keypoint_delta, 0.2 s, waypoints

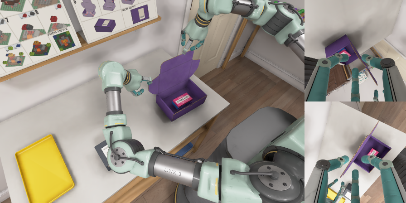R 170 487 670, -16 96 24, 53 29 -80, 36, tips 0 -26 147, 22 13 146, -23 13 146. L -29 605 544, 44 77 47, -61 -13 78, 37, tips 0 26 147, 23 -13 147, -23 -13 147. Base. Camera 1624, 2 80 59, 100 -2 0

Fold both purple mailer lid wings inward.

R498528504499498506502501498t500500500i500500500m500500500 L520522517497499503503500496t500500500i500500499m500500500 B500499501
